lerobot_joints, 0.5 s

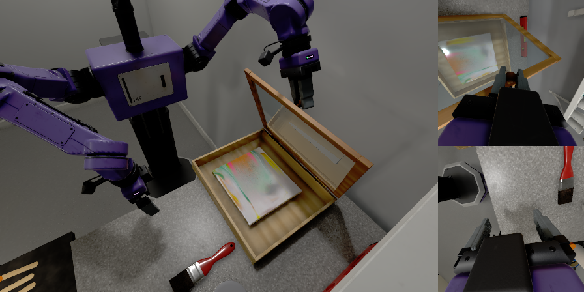R joints 137 29 40 91 -21 -77 -34, 551 -167 172, 5 15 -99, 100 -1 5, 94. L joints 156 27 32 74 111 74 -106, 637 274 402, 58 1 -82, 78 -29 55, 24. Torso joints 778. Camera 864 -139 714, -53 36 -77, 53 85 4
{"right_j1.pos": 137.2, "right_j2.pos": 29.3, "right_j3.pos": 39.7, "right_j4.pos": 90.6, "right_j5.pos": -20.8, "right_j6.pos": -77.1, "right_j7.pos": -34.1, "right_grip.pos": 100, "left_j1.pos": 156.1, "left_j2.pos": 27.4, "left_j3.pos": 32.0, "left_j4.pos": 74.5, "left_j5.pos": 111.4, "left_j6.pos": 74.2, "left_j7.pos": -105.5, "left_grip.pos": 25, "t1.pos": 777.8}

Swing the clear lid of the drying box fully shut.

{"right_j1.pos": 137.2, "right_j2.pos": 29.4, "right_j3.pos": 39.7, "right_j4.pos": 90.8, "right_j5.pos": -20.9, "right_j6.pos": -77.0, "right_j7.pos": -34.1, "right_grip.pos": 100, "left_j1.pos": 150.9, "left_j2.pos": 21.2, "left_j3.pos": 38.0, "left_j4.pos": 85.2, "left_j5.pos": 108.9, "left_j6.pos": 62.4, "left_j7.pos": -101.3, "left_grip.pos": 22, "t1.pos": 777.8}
